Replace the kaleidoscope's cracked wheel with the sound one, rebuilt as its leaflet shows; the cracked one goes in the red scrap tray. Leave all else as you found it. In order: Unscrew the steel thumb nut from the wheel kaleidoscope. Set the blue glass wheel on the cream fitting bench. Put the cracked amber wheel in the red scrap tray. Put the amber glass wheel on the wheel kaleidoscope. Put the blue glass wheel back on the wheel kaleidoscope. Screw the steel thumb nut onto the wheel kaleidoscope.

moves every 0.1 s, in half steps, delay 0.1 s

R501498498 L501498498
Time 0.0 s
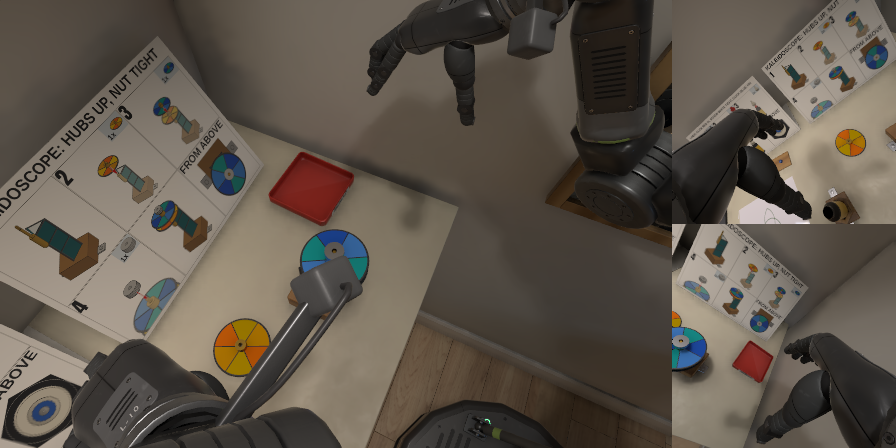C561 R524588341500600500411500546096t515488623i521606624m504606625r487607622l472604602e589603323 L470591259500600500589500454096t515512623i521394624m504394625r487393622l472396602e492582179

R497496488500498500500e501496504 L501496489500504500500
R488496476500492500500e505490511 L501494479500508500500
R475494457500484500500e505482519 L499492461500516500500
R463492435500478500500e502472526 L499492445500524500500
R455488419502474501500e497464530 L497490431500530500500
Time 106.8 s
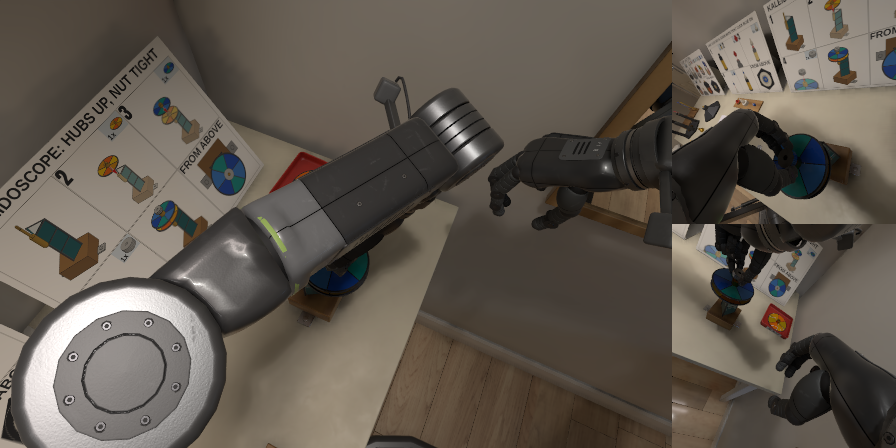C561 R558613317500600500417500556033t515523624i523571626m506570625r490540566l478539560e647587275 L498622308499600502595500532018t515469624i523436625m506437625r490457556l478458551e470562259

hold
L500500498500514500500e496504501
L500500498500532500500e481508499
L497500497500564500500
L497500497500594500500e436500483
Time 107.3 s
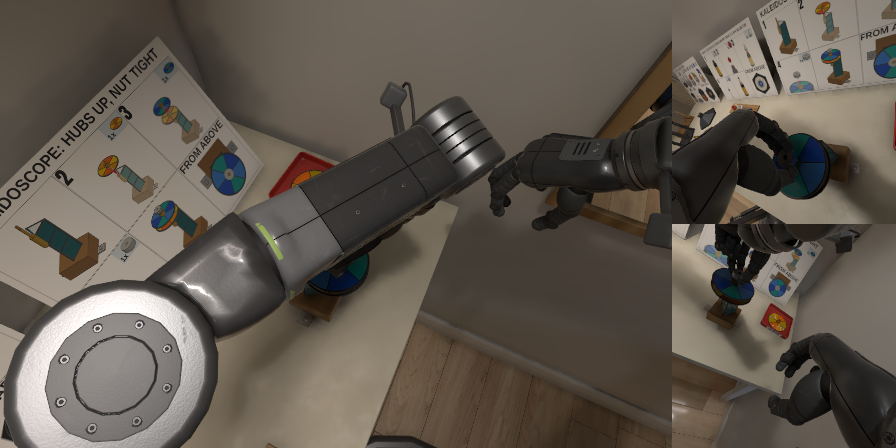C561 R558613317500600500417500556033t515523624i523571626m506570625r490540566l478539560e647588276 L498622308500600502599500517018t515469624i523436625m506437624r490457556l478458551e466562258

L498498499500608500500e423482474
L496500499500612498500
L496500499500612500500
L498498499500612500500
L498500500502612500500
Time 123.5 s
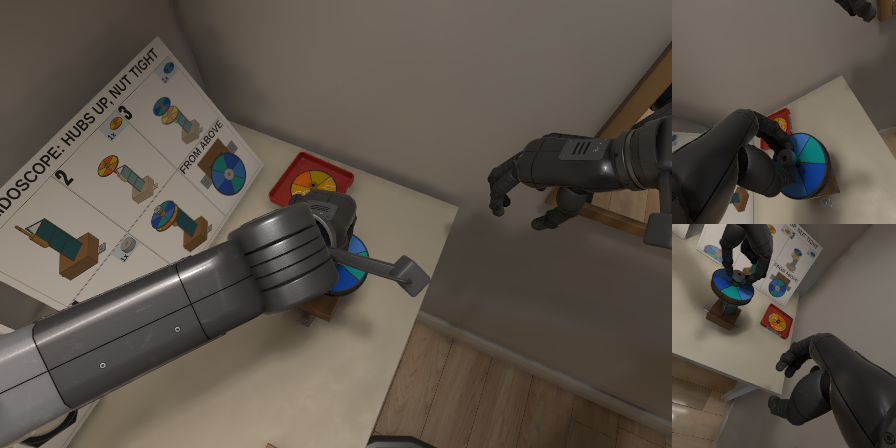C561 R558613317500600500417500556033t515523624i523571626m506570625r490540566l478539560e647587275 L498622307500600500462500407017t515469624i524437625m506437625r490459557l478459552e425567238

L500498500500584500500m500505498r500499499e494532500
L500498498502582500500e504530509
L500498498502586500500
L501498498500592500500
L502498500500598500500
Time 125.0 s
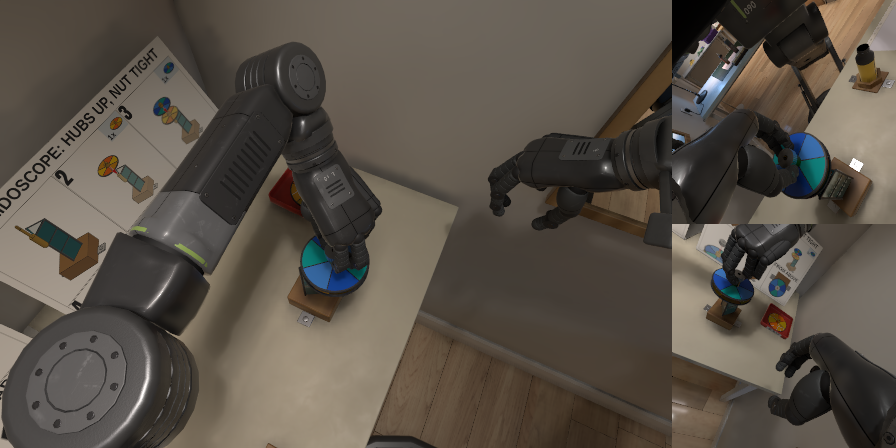C561 R558613317500600500417500556033t515523624i523571626m506570625r490540566l478539560e647587275 L498622308502600500441501580017t517469624i524436625m506437625r490457556l478458551e460577259

Lt498492498i499504499m500503499
L501498498499496504500t500498500i500501500m500501500
L501496498499484504500t500501500i500499500m500499500
L501498496500466502500t500501500i500498500m500498500
L497498497500434502500t500501500i500498500m500497500e423504472
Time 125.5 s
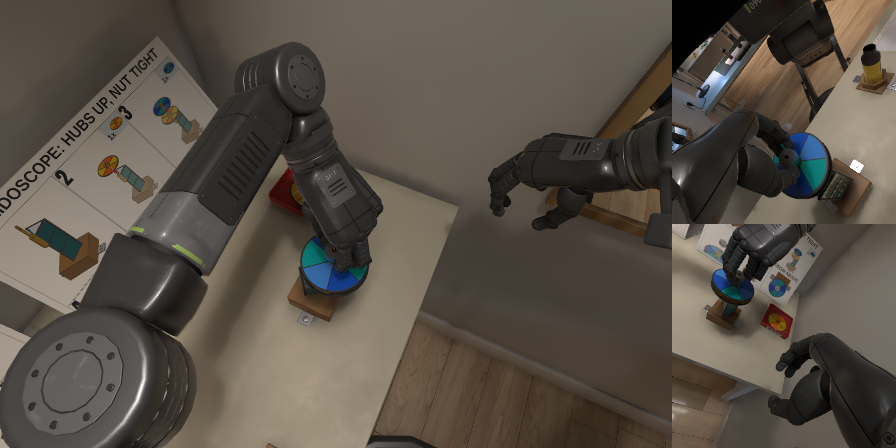C561 R558613317500600500417500556033t515523624i523571626m506570625r490540566l478539560e647587275 L499622308500600500431500573021t517472624i524435626m506436625r490457556l478458551e457577258

L495498495500406502500t500501500i500498500
L494498493500390500500t500500499e387496446
L496498493500388498500e396488437
L499496494500392498500e415474439
L499496496502394500500m500499500r500500501l500500501
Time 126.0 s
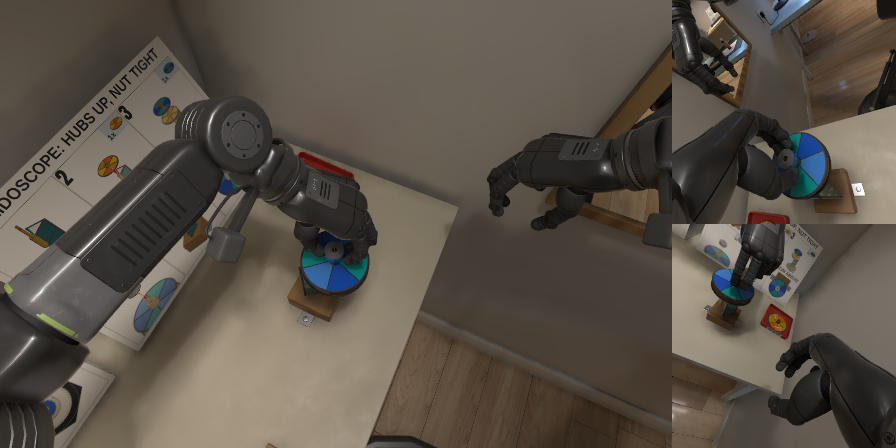C561 R557613317500600500417500556033t515523624i523571626m506570625r490540566l478539560e647587275 L498622308500600500400500490024t516473623i524433626m506434625r490457556l478458551e431575245

L501498498502404500500e458436455
L501498496502414500500
L499498496500422500500t500499501
L499496496500426498500
L499498496501430498500t500499500
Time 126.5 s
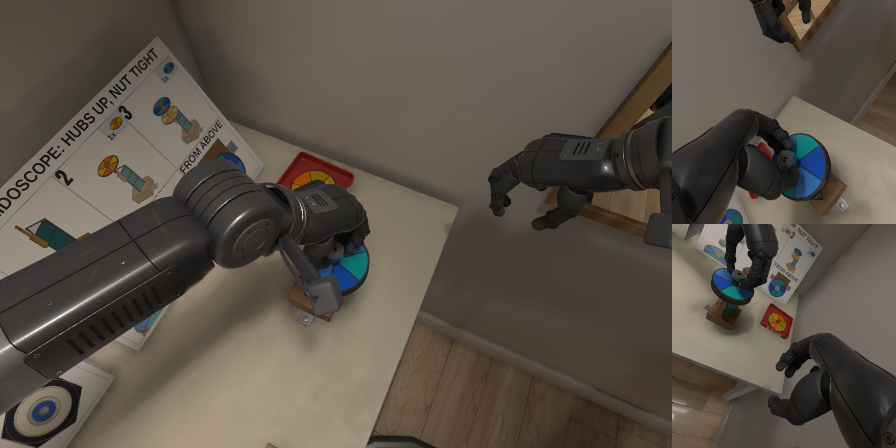C561 R558613317500600500417500556033t515523624i523571626m506570625r490540566l478539560e647587275 L498622308500600500435500424025t516473624i524433626m506433625r490457557l478458552e427557237

L499498496500430500500e525448500
L500498498500422500500e520492516
L500498498500412500500t500501500r500501502l500500501e523514527
L500498500500404500500t499502501m500499500r500502504l501502505
L500496500500396500500r500501502
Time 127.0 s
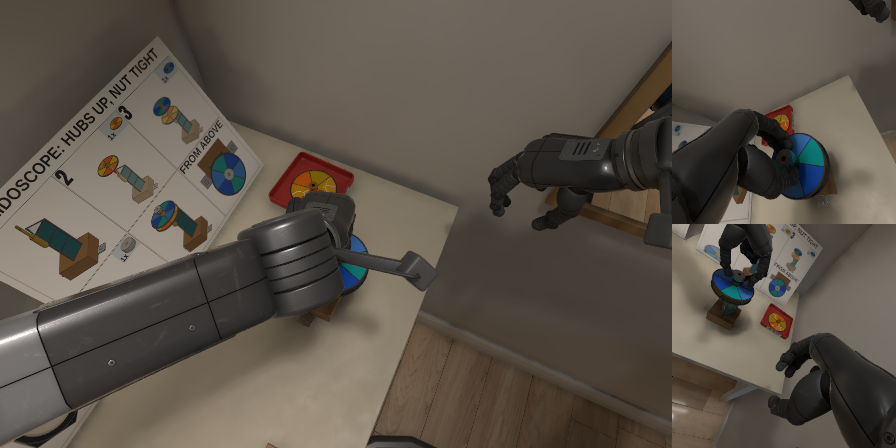C561 R558613317500600500417500556033t515523624i523571626m506570625r490540566l478539560e647587275 L498623307501600499502499400025t516473624i524433626m506433625r490458559l478459554e434553241

L502496500500390502500r500500502l500500503e589480550
L501498498500386502500i499500500r500500502l500500502
L500498498500386502500e598498548
L499498496498386500500r500500502
L500498498498386500500r500500502l500500501e576560547
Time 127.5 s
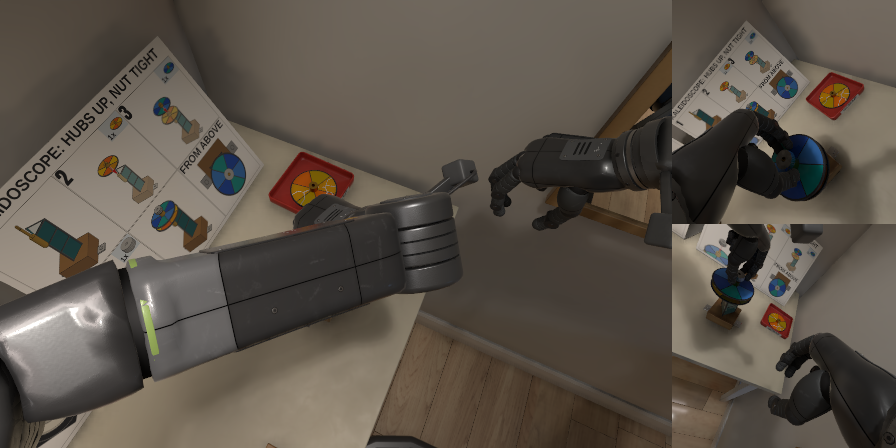C561 R558613317500600500417500556033t515523624i523571626m506570625r490540566l478539560e647587275 L498622308500600501585500447027t516474625i523433626m506432625r490459562l478460558e456551252

Re500506500 L501498496498388500500r500500502l500500501e557598546
L499502494498396499500r500500502
L499500494498408499500e561528520
L499500494498434500500r500501501l501501501e549494506
L501496496498466500500r500501501
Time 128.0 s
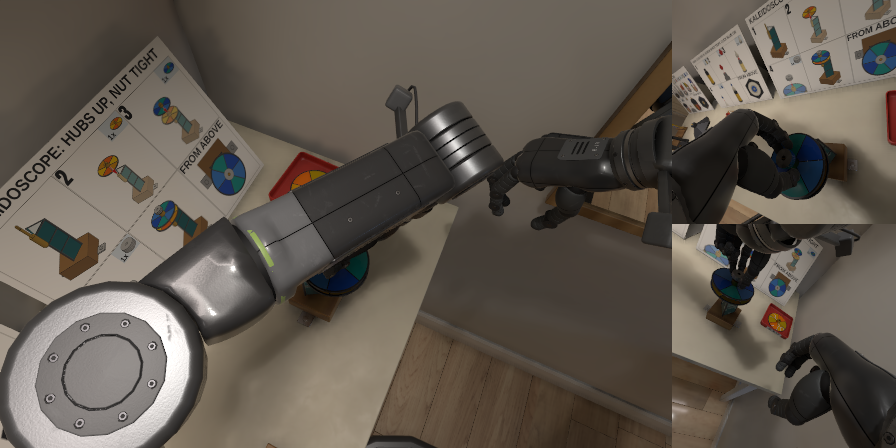C561 R558613317500600500417500556033t515523624i523571626m506570625r490540566l478539560e647587275 L499622308500600501596500528027t516474625i523433626m506432625r490459565l478460559e470564259

hold
hold
hold
hold
L499498496500502500500t499497500i500503500m500502500
Lt499494500i500505500m500505500
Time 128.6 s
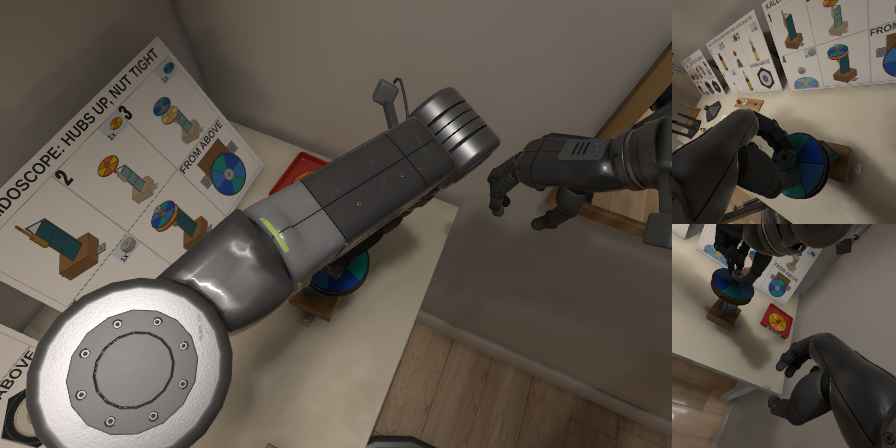C561 R558613317500600500417500556033t515523624i523571626m506570625r490540566l478539560e647587275 L499622308500600500595500532027t516474625i523433626m506432625r490460566l479461560e471564260

L498498499502502500500i500506500
L500498498502506500500i500500499m500502500
L500498498500518500500t501495498i500503499m500502499
L500498498500534500500t502490497i499506498m500504498r500500497l500500498e478502495
L499498496500566500500t502486495i499509497m500506497l501500497
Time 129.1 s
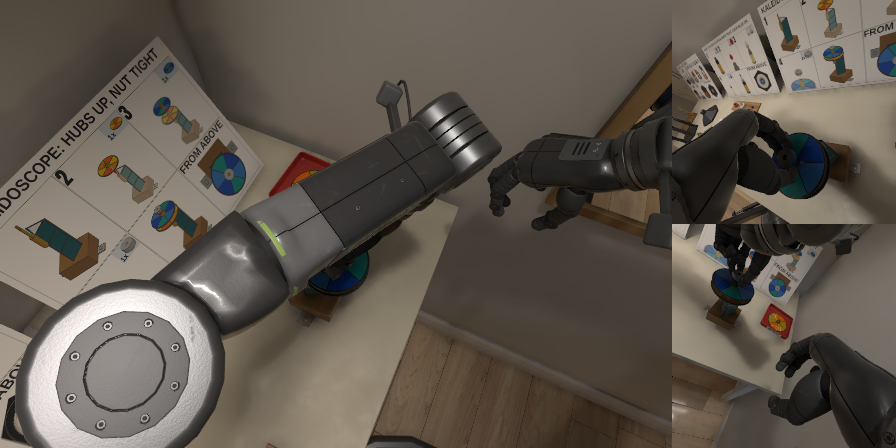C561 R558613317500600500417500556033t515523624i523571626m506570625r490540566l478539560e647587275 L499622308500600500597500523020t515469624i524435626m506435625r490460566l479461559e468563259

Re502498500 L497498497500594500500t501487496i499509498r500500497e435500485
L497498497500606500500m500507498r500500497l501499497e428484477
L498498499502610500500m500506498r500500497
L500496498500612500500t501486496r500500497l500500498
L499498496500610500500r500500497l500500498
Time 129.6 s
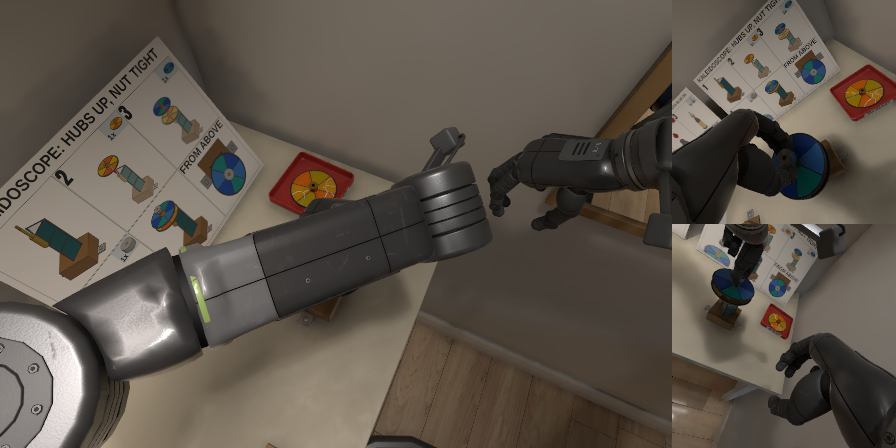C561 R558613317500600500417500556033t515523624i523571626m506570625r490540566l478539560e647587275 L498622308500600500580500441018t515469624i524437625m506436625r490460561l479460555e449560253

L498498499500610498500
L498498499500610498500r500499498l500499498
L498498499500610500500e423516449
L500498498502608500500
L500498498501598498500i499506498r499499499l500499499
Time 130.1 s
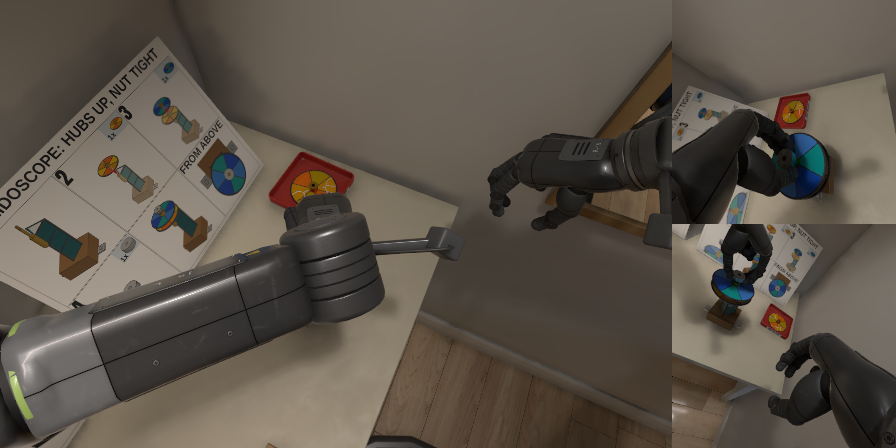C561 R558613317500600500417500556033t515523624i523571626m506570625r490540566l478539560e647586275 L498622307499600500495499400018t515470624i524437625m506436625r491459558l479460552e429564240

L498498499500588498500
L498498500500582498500
L500498500500582500500r500499499l500499499
L500498500502582500500e505536511
L500498500502586500500
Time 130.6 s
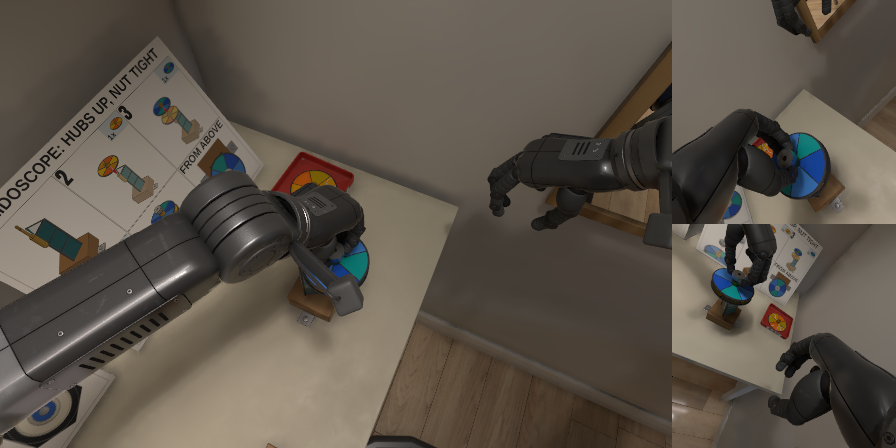C561 R558613317500600500417500556033t515523624i523571626m506570625r490540566l478539560e647586275 L498623307499600500426499432018t515470624i524437625m506437625r490458556l478458551e424572238

L500498500500592500500
L500498500498598500500e553536547
L502498500498606500500
L501498498500610500500
L501498498500612500500e607500564
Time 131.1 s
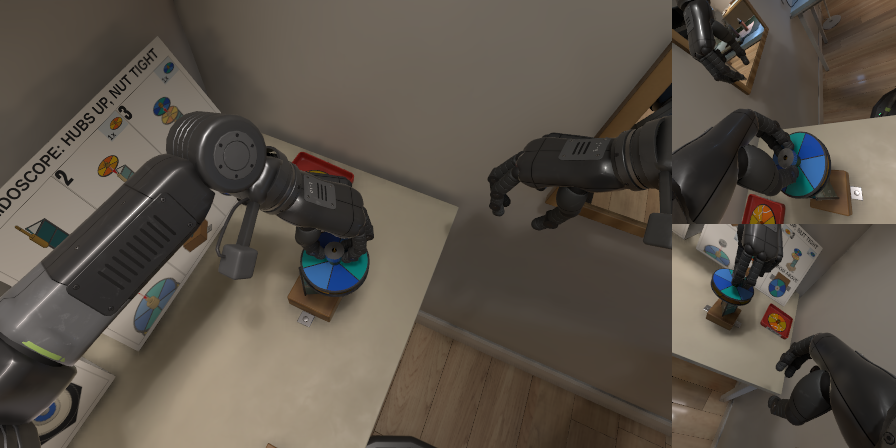C561 R558613317500600500417500556033t515523624i523571626m506570625r490540566l478539560e647586275 L498623308500600501401500512018t517470624i524436625m506437624r490458556l478458551e438581250

L501498498498608500500
L501498496499594502500t499486496i498509498m500503499r500499500e608480545
L501498496499572502500e587474528
L501496496499540502500
hold
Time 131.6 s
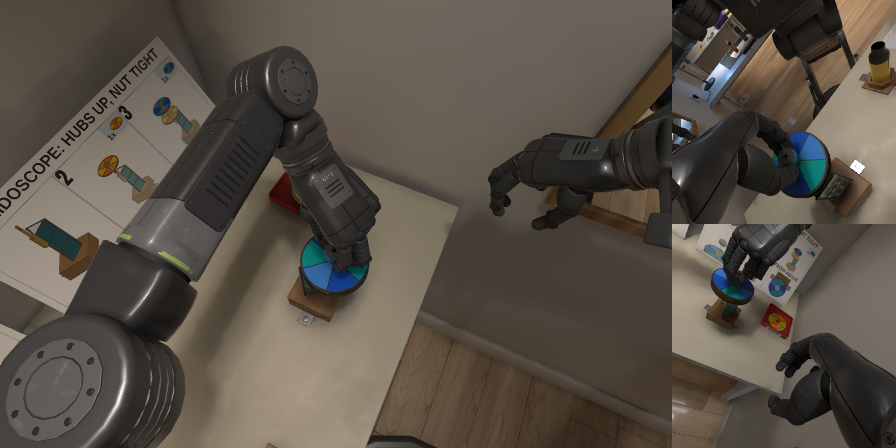C561 R558613317500600500417500556033t515523624i523571626m506570625r490540566l478539560e647587275 L498623308501600500439500579018t516469624i524436626m506437625r490457556l478458551e460577259

hold
hold
Lt499491497i499506498m500502499
L501498496500496502500t500498500i500501500m500501500
L499498496500484500500t500501500i500499500m500499500
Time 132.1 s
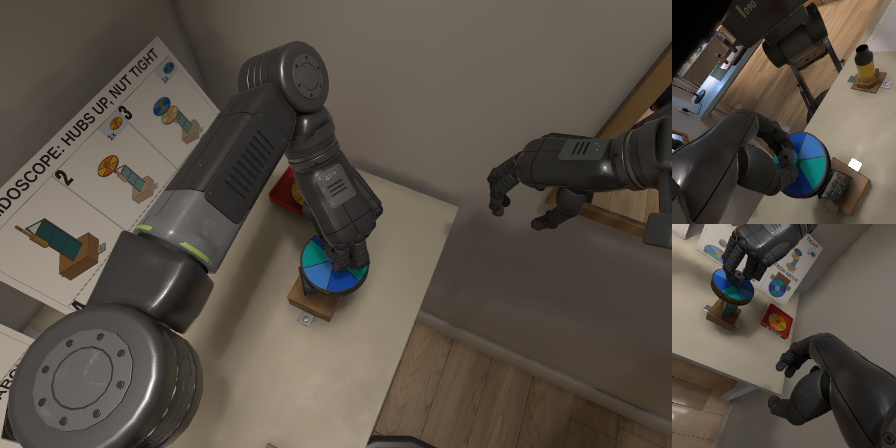C561 R558613317500600500417500556033t515523624i523571626m506570625r490540566l478539560e647587275 L498622308500600500441500581018t516469624i524436626m506437625r490457556l478458551e461577259

L499498496500466500500t500501500i500498500m500498500
L497498497500434500500t500501500i500498500m500497500e425502473
L497498495500406500500t501501500i500497500m500497500
L494498493500390500500t501502500i500497500
L497498495502388500500t501502499e396490439
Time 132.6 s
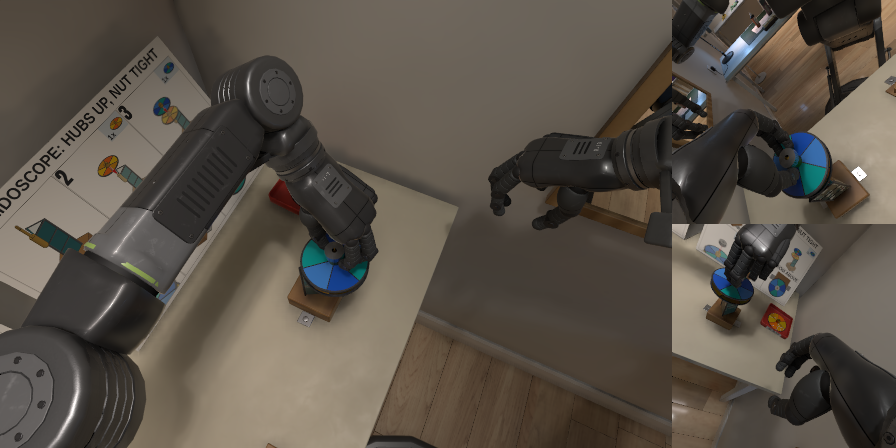C561 R558613317500600500417500556033t515523624i523571626m506570625r490540566l478539560e647586275 L498623308499600500408499539025t516472625i524432626m506434625r490457556l478458551e441578251

L499496496501390498500r500501502l500501501
L501496496501392498500t499501500r500500504l501503503e432454443
L501498496501404498500i500501499m500499500r500501504l500501504e458436455
L499496496501416498500r500503504l500501503
L499498496502424500500i500501500m500499501r500502504l500501505e498420476
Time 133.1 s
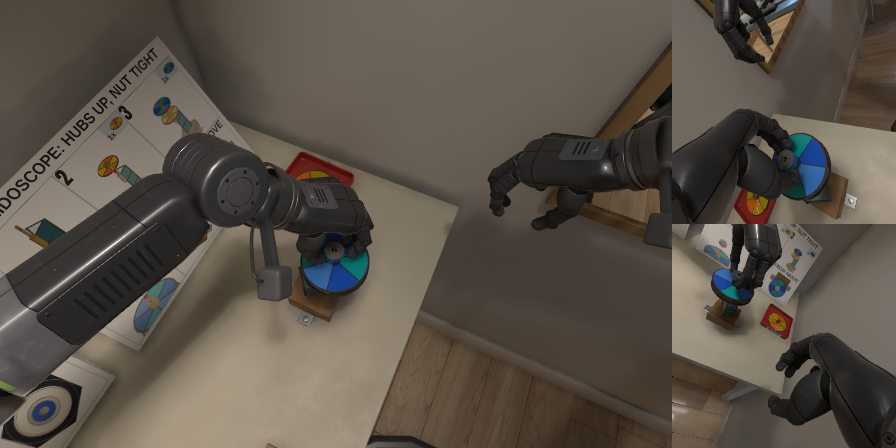C561 R558613317500600500417500556033t515523624i523571626m506570625r490540566l478539560e647586275 L498623308500600500414500450027t515475624i524432625m506433625r490458560l478460554e426565238

L500498498502426500500r500501505
L500498498500428500500l501500504
L499496496500428498500e525454502
L499498496500422500500e516500515
L500498498500414500500e523514527
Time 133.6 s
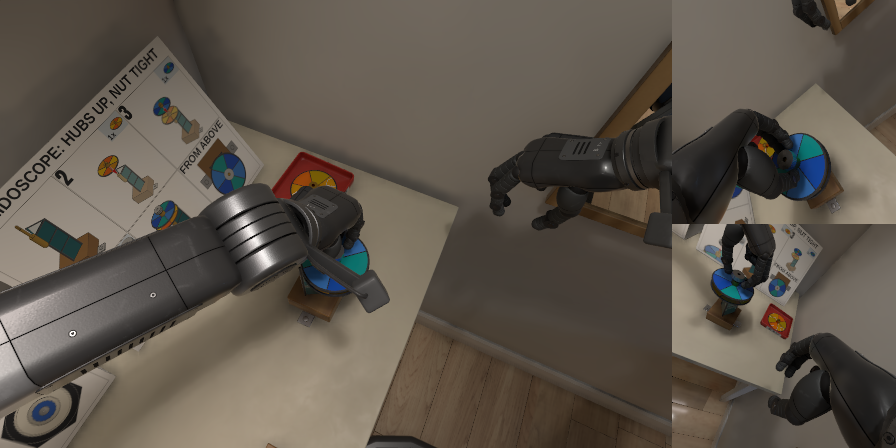C561 R558613317500600500417500556033t515523624i523571626m506570625r490540566l478539560e647587275 L498623307500600500462500407028t515475624i524432626m506432626r490460566l479461559e430552237

L500498500500404500500
L500496500502396500500
L502496500500390502500
L501496498500388502500e593490549
L501498498500386500500
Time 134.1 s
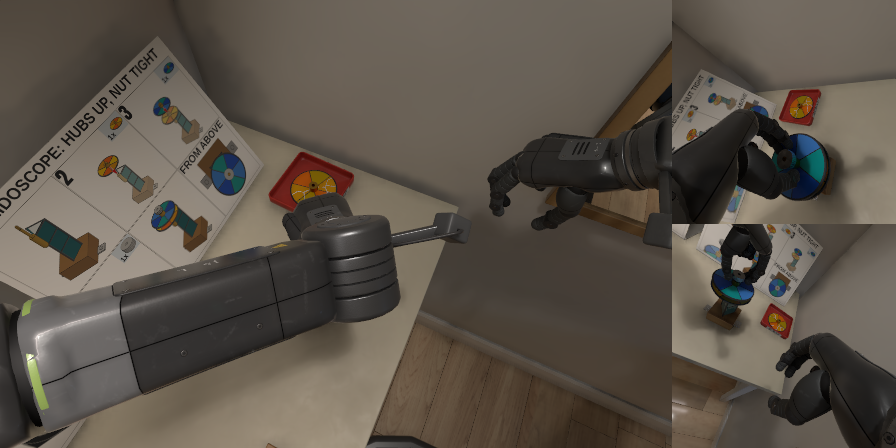C561 R558613317500600500417500556033t515523624i523571626m506570625r490540566l478539560e647586275 L498623308500600500539500408028t515475624i524432626m506432626r490460566l479461560e442551246

L500498498500386500500
L500498498498388500500e571562546
L499498496498388500500e558592543
L499502494496394499500
L499502494496408499500e563526519
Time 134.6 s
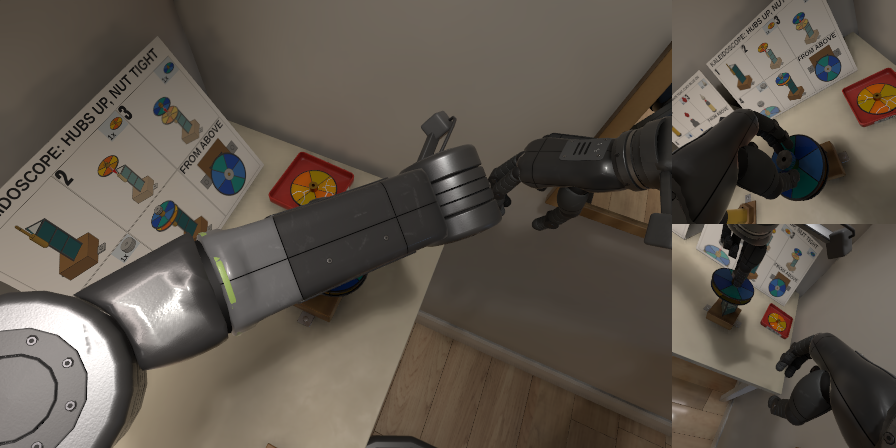C561 R558613317500600500417500556033t515523624i523571626m506570625r490540566l478539560e647587276 L498622308500600501600500493028t515475624i524432626m506432626r490460566l479461560e464564259

L501498496498434500500e553492507
L501498496500466500500
L499498496
hold
hold
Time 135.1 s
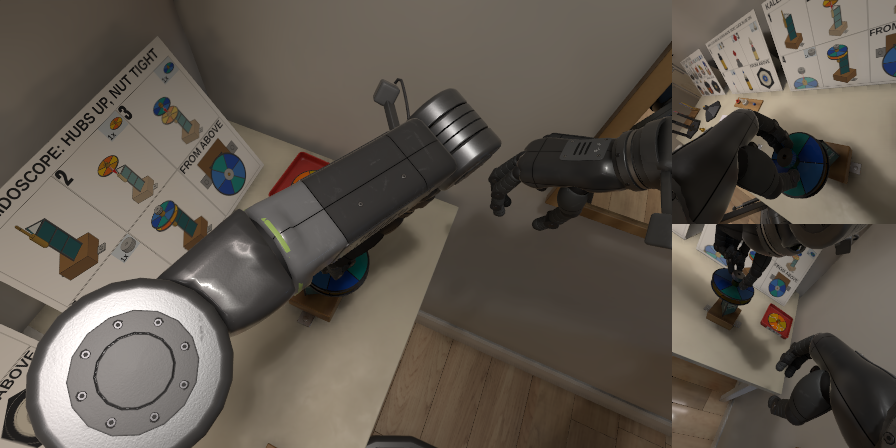C561 R558613317500600500417500556033t515523624i523571626m506570625r490540566l478539560e647586275 L499622308500600500595500532028t515475624i524432626m506432626r490460566l479461560e470564259

hold
Lt500497500i500503500m500503500
L499498496500502500500t500495500i500506500m500506500
L499498496t500495500
L499498496500506500500t500499500i499502500m500502499
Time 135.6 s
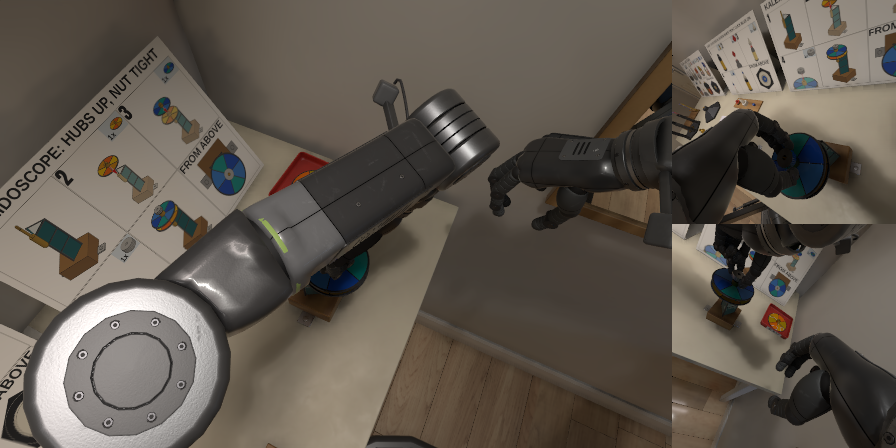C561 R558613317500600500417500556033t515523624i523571626m506570625r490540566l478539560e647586275 L498622308500600500595500531020t515471625i524436626m506435626r490460566l479461560e470563259

L501498498500518500500t500496499i499503499m500503498l500500499e496502501
L501498498500534500500t500490497i499505498m500505497r500500497l500500497e481502497
L499498496500566500500t501487496i499507497m500508497
L499498496502594500500t500489496r500500497l501500497e436498485
L499496496502608500500t500489497i499508498m500509497r500500497l501499498e424488478
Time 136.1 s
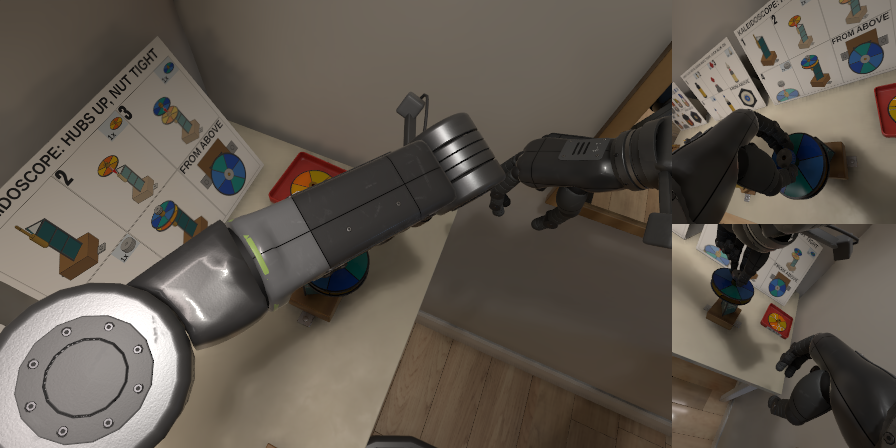C561 R558613317500600500417500556033t515523624i523571626m506570625r490540566l478539560e647587275 L498623308500600500599500486017t516468624i524437625m506435625r490460563l479461557e462563258

L499496496502608500500l501499498e424476469
L499498496500610500500r500500497l500500498
L499496496500612500500t500487496m499507497l500500498
L500498498500610500500r500499497l500500498
L500498498500610500500t500489497i499505499m500506498l500499498
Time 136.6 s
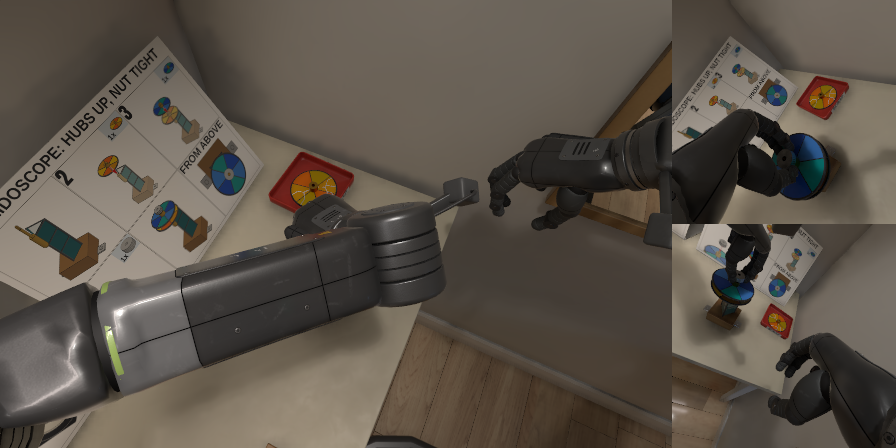C561 R558613317500600500417500556033t515523624i523571626m506570625r490540566l478539560e647586275 L498623308500600500542500409017t516469624i524438625m506436625r491460559l479460553e440560248

L497496497500608498500t500488496i499505498m500506498
L497498497500606498500t500487496i499506498m500507498r499499498l500499499
L498498499502598500500l500499499e454524466
L498498499502588500500r499499499
L498496499500582498500
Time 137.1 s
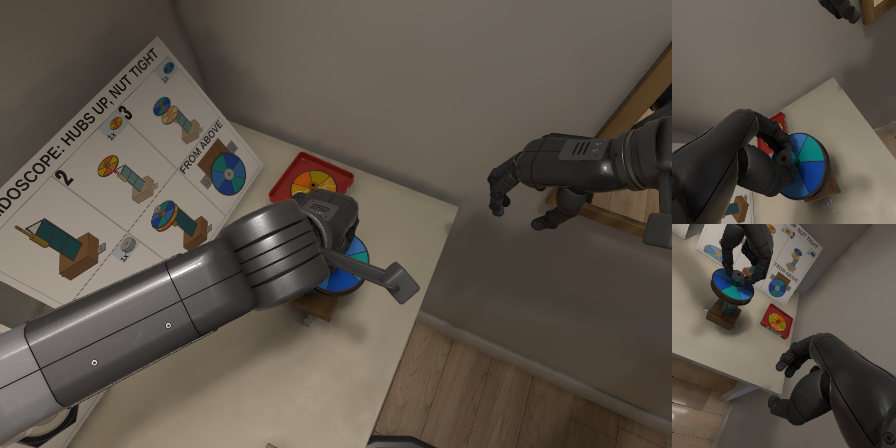C561 R558613317500600500417500556033t515523624i523571626m506570625r490540566l478539560e647587275 L498623307499600500462500408017t516469624i524438625m506437625r490458556l478458551e426566239

L498498500500582498500
L498498500500584498500e504534509
L498498500500586500500
L498498500500590500500
L500498500498598499500
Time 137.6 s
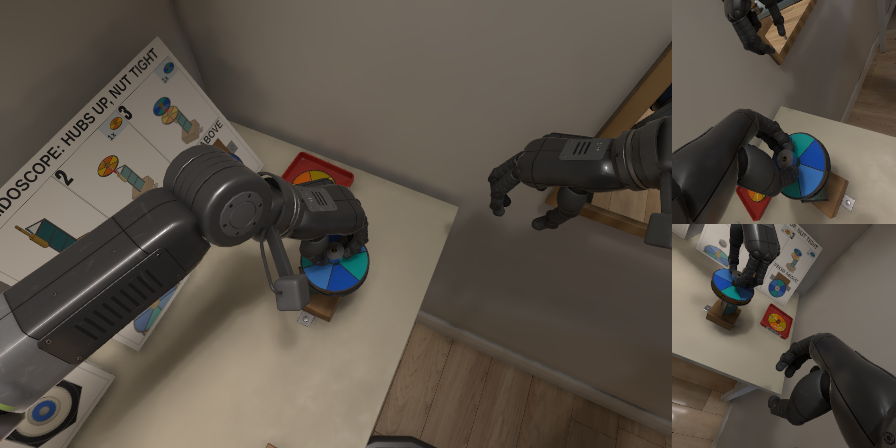C561 R558613317500600500417500556033t515523624i523571626m506570625r490540566l478539560e647587275 L498623308499600501406500466017t517470624i524438625m506437625r490458556l478458551e427577241

L500498500498606500500e572526556
L500498500498608500500
L500498500498612500500
L502498500498608500500t497487496r500499499e617490557
L501498498498594500500
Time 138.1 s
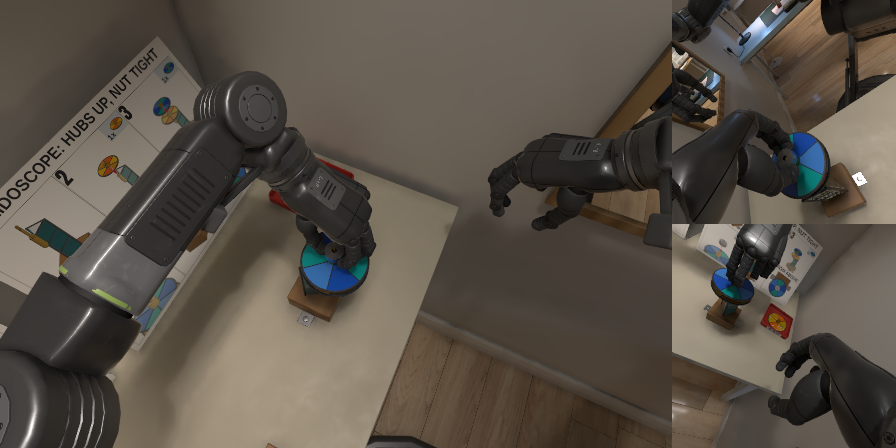C561 R558613317500600500417500556033t515523624i523571626m506570625r490540566l478539560e647587275 L498623308500600501413500549017t518469624i524437625m506437625r490458556l478458551e444581253

L501496498498572500500e590474529
L501496498498540500500
L501496498500514502500
Lt496488496
hold
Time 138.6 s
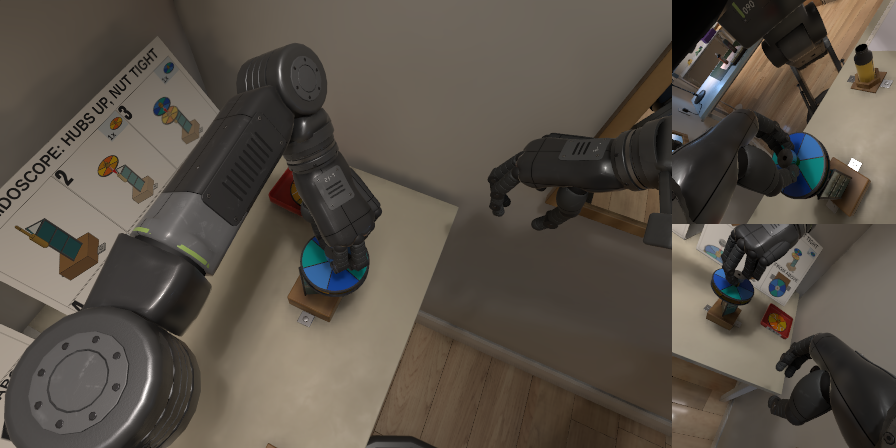C561 R558613317500600500417500556033t515523624i523571626m506570625r490540566l478539560e647587275 L498623308501600501441500581017t517469624i524437625m506436626r490457556l478458551e460577259

L500498498500500500500
hold
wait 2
Lt497491498i499505499m500506498
L503496497499496502500t499497499i500502499m500502499
L503496497499482502500t500501500i500499500m500499500
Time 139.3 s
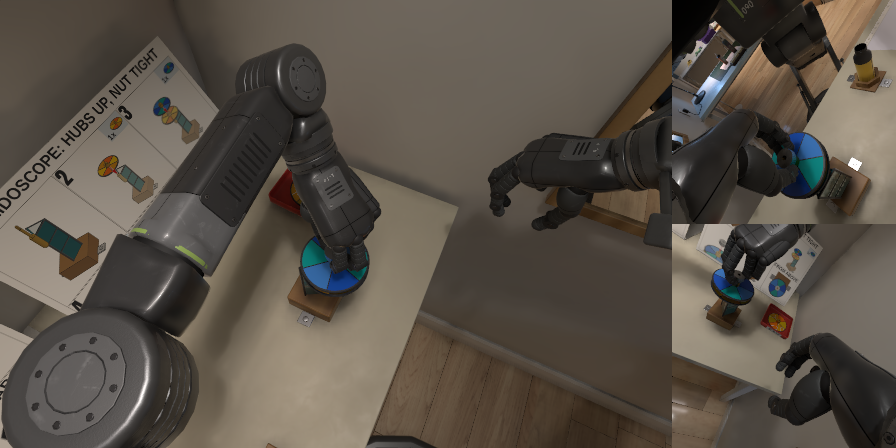C561 R558613317500600500417500556033t515523624i523571626m506570625r490540566l478539560e647586275 L498623308501600501441500581017t516469624i524437625m506436626r490457556l478458551e460577259

L501498498499464502500t500501500m500499500
L501498498500434500500t500501500i500498500m500498500
L499498496500406500500t500502500i500498500m500498500e399504459
L497496495500392500500m500498500
L496496493500390498500e398488439
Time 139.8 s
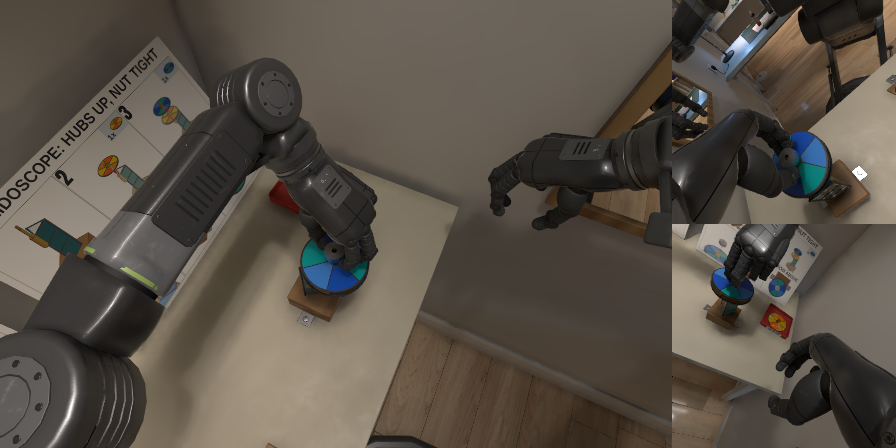C561 R558613317500600500417500556033t515523624i523571626m506570625r490540566l478539560e647586275 L498623308499600500408499539024t516472624i525434626m506433626r490457556l478458551e441578251

L500496494500390498500t500501500i500499500m500499500r500500501l500500501e412478437
L500498494500392498500t499501500r500501502
L501498496501404498500i499499500r500503503l500500503e456442455
L501498496501414498500t499501500r500501504l501502505
L501498496500422500500r500500504l500501503e499418478
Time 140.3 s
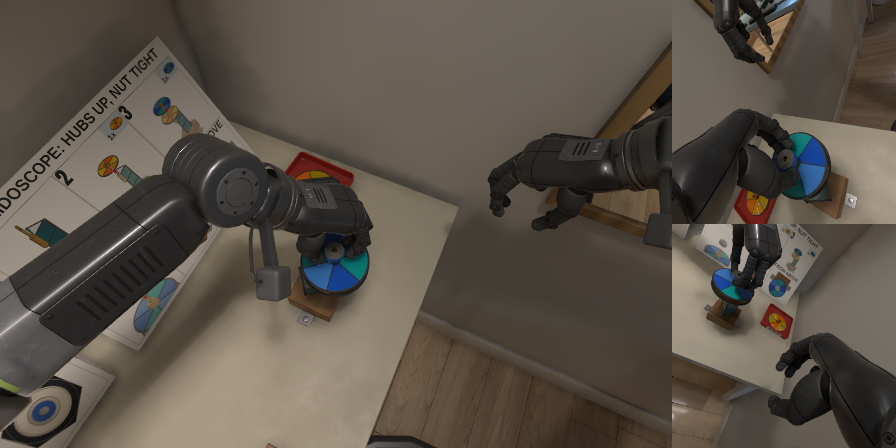C561 R558613317500600500417500556033t515523624i523571626m506570625r490540566l478539560e647586275 L498623308500600500414500450026t516473624i524432626m506432626r490459558l478458553e426566238

L499498496500426500500r500500503
L500496498502426500500r500500503l500500502
L499498496500428498500e517466502
L501498496500420498500r500500502e515508517
L500498498500408500500r500500502e526518531
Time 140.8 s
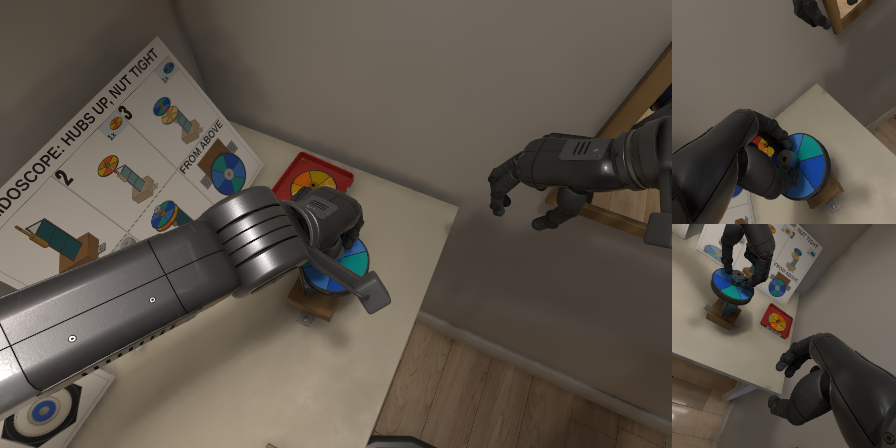C561 R558613317500600500417500556033t515523624i523571626m506570625r490540566l478539560e647586275 L498623307500600499463499407027t516474624i524432626m506432626r490459563l478459557e429554238

L500498500502400500500r500500502l501500501
L500498500500394502500
L502496500500388502500l500501501e589482552
L501496498500388500500l500501501
L500498498500388500500
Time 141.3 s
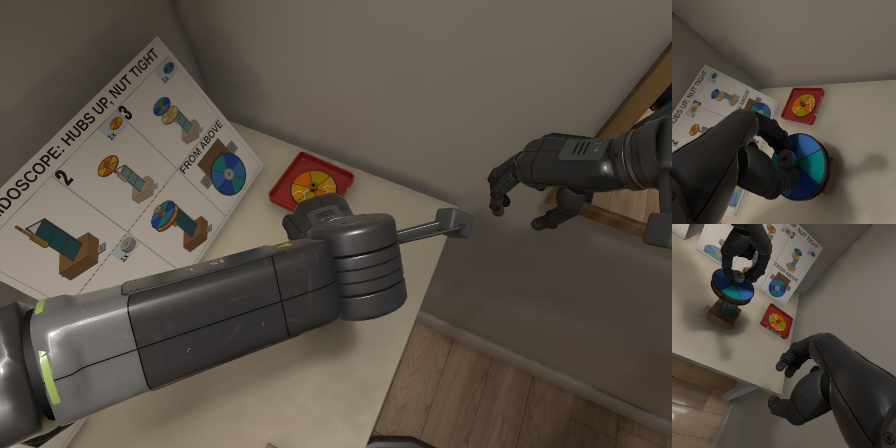C561 R558613317500600500417500556033t515523624i523571626m506570625r490540566l478539560e647587275 L498623308500600500543500410027t516474624i524432626m506432626r490459565l479460558e442553247

L500498498498386500500
L500498498498388500500e579552544
L501500496498388500500e572570540
L499502494496396501500
L499498494498412500500e564512517
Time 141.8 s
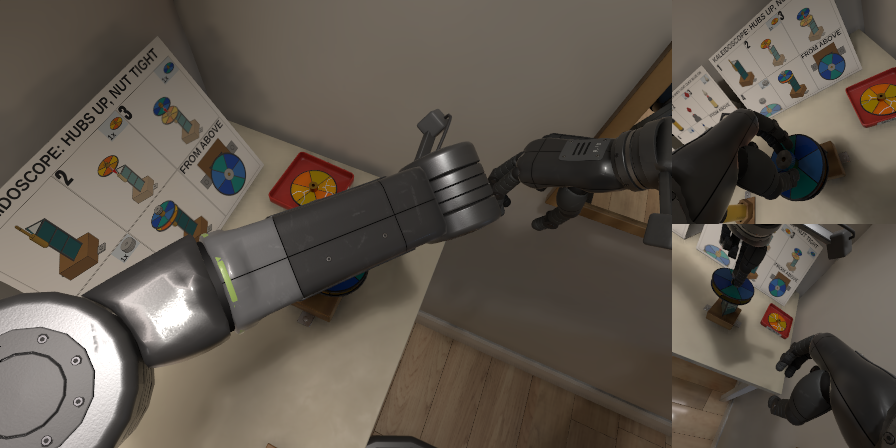C561 R558613317500600500417500556033t515523624i523571626m506570625r490540566l478539560e647586275 L499623308500600501600500497027t516474624i524432626m506432626r490459565l478461559e465565259

L499500496500440500500
Le526492504
L499498496
L499496496500500500500
hold
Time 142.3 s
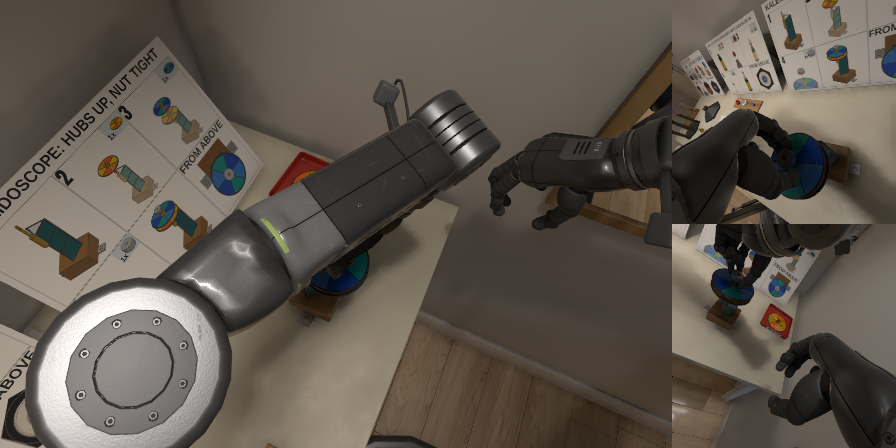C561 R558613317500600500417500556033t515523624i523571626m506570625r490540566l478539560e647586275 L498622308500600501595500531027t516474624i524432626m506432626r490459565l478461559e470563259

Li500501500m500502500
Lt499496501i500506500m500506500
L500498498500502498500
Lt500495500i500501500m500501499
L500500498500502500500t500494499
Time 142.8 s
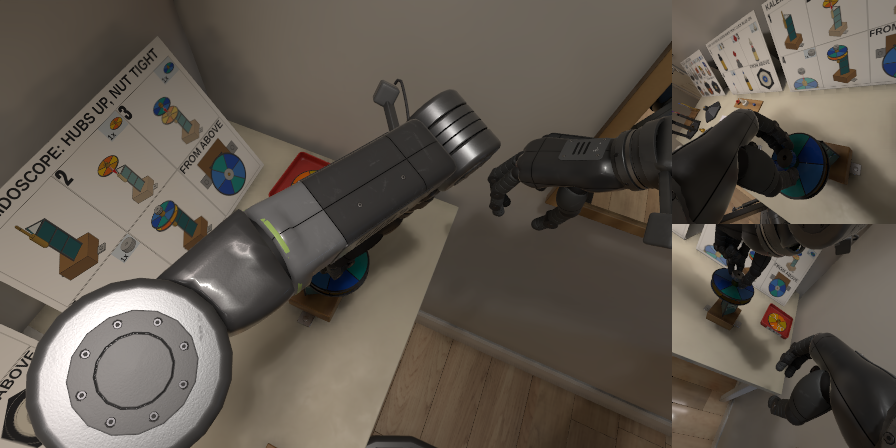C561 R558613317500600500417500556033t515523624i523571626m506570625r490540566l478539560e647587275 L498622308500600500595500531021t515471625i524435626m506435626r490459565l478461559e470564259

L501500498500502500500t501489497i499508498m500507497
L500498498500502500500t503475490i498516495m500515494r500500498l501500498
L499498496500510500500t505463482i497524491m499522490r500500497
L499498496500524500500t505462481i496524491m499522490l501500497e485504498
L499496496500550500500i495522491r500500497
